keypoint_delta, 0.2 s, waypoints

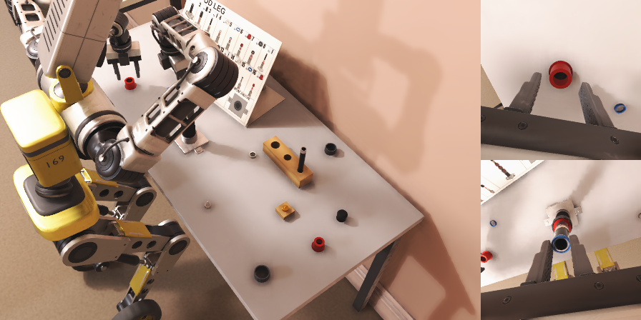R -162 934 1019, 9 100 4, 46 0 -89, 25. L -387 1133 1270, -1 100 0, 98 1 20, 55. Base. Camera 1186, 0 78 62, 100 0 0

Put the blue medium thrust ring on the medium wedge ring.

R511501505483502481474502499 L500500500 B500500500
